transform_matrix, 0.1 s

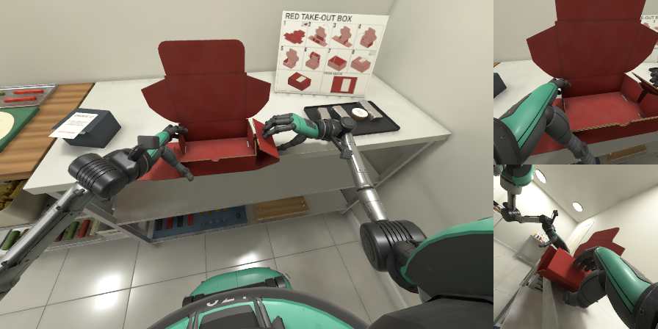R 487 -173 52, 10 81 -58, 6 58 82, 60, tips 15 9 124, 21 85 125, 4 84 125, -13 85 121, -28 87 109. L 475 80 57, 20 -59 -78, -98 -11 -17, 96, tips 15 33 110, 21 -124 112, 7 -126 113, -15 -124 112, -28 -115 94. Base. Head -11 46. Camera 131 -15 429, 59 -13 -79, -18 -98 2
right matrix: -0.994 0.055 0.097 0.487 0.111 0.575 0.810 -0.173 -0.011 0.816 -0.578 0.052; gripper: 0.060; thumb: 0.015 0.009 0.124; index: 0.021 0.085 0.125; middle: 0.004 0.084 0.125; ring: -0.013 0.085 0.121; little: -0.028 0.087 0.109
left matrix: -0.021 -0.979 0.203 0.475 -0.799 -0.106 -0.592 0.080 0.601 -0.174 -0.780 0.057; gripper: 0.096; thumb: 0.015 0.033 0.110; index: 0.021 -0.124 0.112; middle: 0.007 -0.126 0.113; ring: -0.015 -0.124 0.112; little: -0.028 -0.115 0.094
base: 0.000 0.000 0.000
head: -0.185 0.797

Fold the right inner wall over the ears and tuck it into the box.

right matrix: -0.994 0.065 0.090 0.488 0.111 0.623 0.774 -0.153 -0.006 0.779 -0.627 0.064; ring: -0.013 0.086 0.121; little: -0.027 0.088 0.108
left matrix: -0.014 -0.981 0.193 0.474 -0.796 -0.106 -0.596 0.079 0.606 -0.162 -0.779 0.054; thumb: 0.015 0.032 0.110; index: 0.021 -0.126 0.111; middle: 0.004 -0.126 0.112; ring: -0.013 -0.127 0.108; little: -0.030 -0.122 0.086
head: -0.188 0.797
